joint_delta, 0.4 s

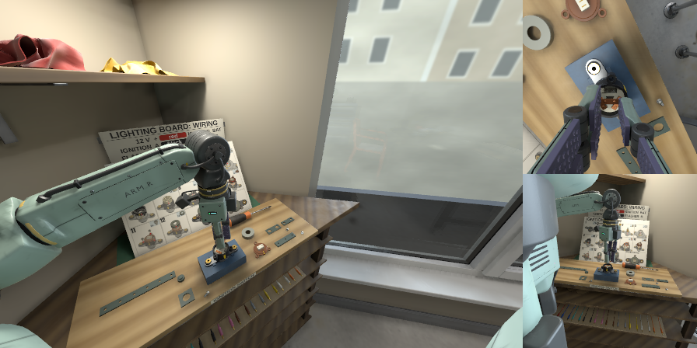R joints -48 110 64 119 -120 -101 36, 573 -110 120, 0 0 -100, -91 41 0, 17. Torso joints 585. Base. Camera 236 -44 483, 77 -43 -47, -48 -87 0

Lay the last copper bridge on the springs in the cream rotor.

R499486516514515514488499 B500500500
